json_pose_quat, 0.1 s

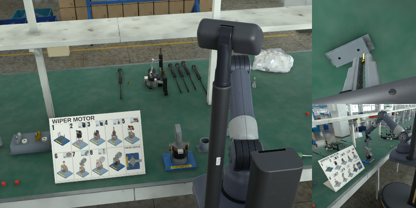R 618 -86 90, 4 -1 -100, 14 99 0, 8. Base. Camera -940 446 1200, 84 -10 -53, -13 -99 -2
{"arm": {"position": [0.618, -0.086, 0.090], "rotation": [0.021, 0.071, 0.997, -0.002], "gripper": 0.008}, "base": [0.000, 0.000, 0.000]}

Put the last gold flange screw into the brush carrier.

{"arm": {"position": [0.611, -0.047, 0.130], "rotation": [0.066, 0.018, 0.998, -0.005], "gripper": 0.000}}
